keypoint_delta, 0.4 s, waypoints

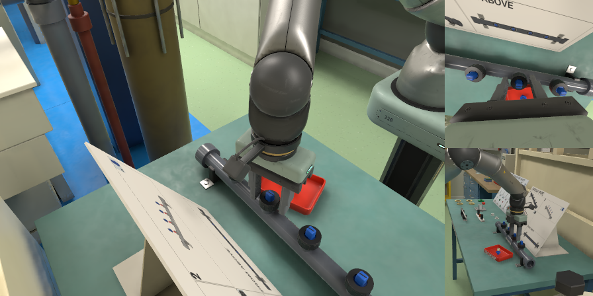R 61 439 344, 0 100 0, -80 0 60, 45. Camera 515, -3 68 73, 100 4 0

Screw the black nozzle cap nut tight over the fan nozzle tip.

R500500500463500527536500473
